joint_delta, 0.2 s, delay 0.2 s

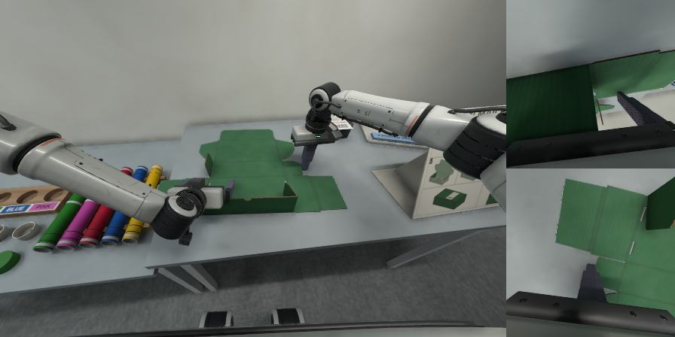R joints 86 29 -94 66 -91 85 -147, 572 -209 12, -1 -2 -100, -9 100 -2, 0. L joints 103 26 -136 127 -161 73 -53, 498 124 19, 78 -4 -62, 5 100 0, 128. Torso joints 278. Base. Camera 145 -4 467, 68 -2 -73, -3 -100 0

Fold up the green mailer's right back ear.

R518575494681412423629500 L464479487467472517516501 T498 B500500500
